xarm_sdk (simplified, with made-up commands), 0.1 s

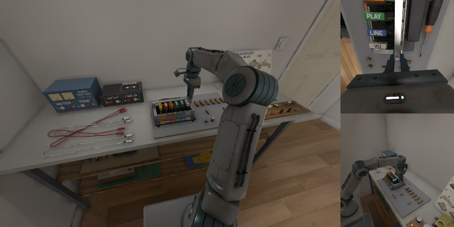R 594 -97 116, 0 0 -100, 99 15 0, 15. Base. Camera 7 134 504, 75 -14 -65, -19 -98 0
arm.set_servo_cartesian([594.2, -97.0, 115.7, 180.0, -0.2, 98.8])
arm.set_gripper_position(114)
base.move(0.0, 0.0, 0.0)

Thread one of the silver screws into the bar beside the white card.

arm.set_servo_cartesian([594.4, -97.6, 115.0, 180.0, -0.3, 127.1])
